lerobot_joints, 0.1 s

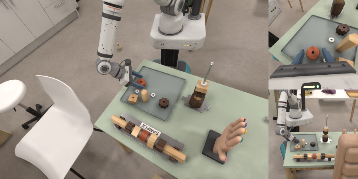R joints 29 46 100 31 72 24, 498 -115 37, -20 68 -71, 96 29 0, 63. Torso joints 412. Camera 951 47 656, -52 -24 -82, -23 96 -14
{"j1.pos": 28.9, "j2.pos": 46.1, "j3.pos": 100.3, "j4.pos": 31.4, "j5.pos": 72.0, "j6.pos": 23.8, "grip.pos": 58, "t1.pos": 411.9}

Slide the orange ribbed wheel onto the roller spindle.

{"j1.pos": 29.0, "j2.pos": 47.5, "j3.pos": 100.2, "j4.pos": 31.6, "j5.pos": 70.8, "j6.pos": 23.0, "grip.pos": 58, "t1.pos": 412.0}
